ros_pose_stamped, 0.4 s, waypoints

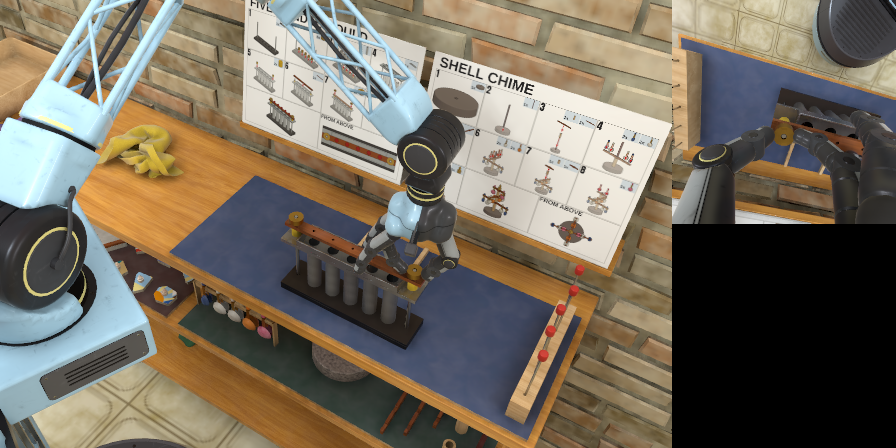R 654 -142 205, 1 0 -100, -58 81 -1, 23, tips 0 -25 175, 30 95 176, 0 22 178, -30 98 175. Camera 79 -702 1078, 42 58 -70, 82 -57 1
pose: {position: {x: 0.6537, y: -0.1415, z: 0.2054}, orientation: {x: -0.306, y: 0.952, z: -0.002, w: 0.005}}
gripper: {position: 0.0233}
thumb: {thumb_x: 0.0000, thumb_y: -0.0246, thumb_z: 0.1750}
index: {index_x: 0.0303, index_y: 0.0950, index_z: 0.1760}
middle: {middle_x: 0.0000, middle_y: 0.0220, middle_z: 0.1775}
ring: {ring_x: -0.0303, ring_y: 0.0978, ring_z: 0.1751}

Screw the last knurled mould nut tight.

pose: {position: {x: 0.6534, y: -0.1418, z: 0.2046}, orientation: {x: 0.049, y: 0.999, z: -0.001, w: 0.007}}
gripper: {position: 0.0083}
thumb: {thumb_x: 0.0000, thumb_y: -0.0150, thumb_z: 0.1720}
index: {index_x: 0.0303, index_y: 0.0944, index_z: 0.1762}
middle: {middle_x: 0.0000, middle_y: 0.0058, middle_z: 0.1717}
ring: {ring_x: -0.0303, ring_y: 0.0948, ring_z: 0.1761}
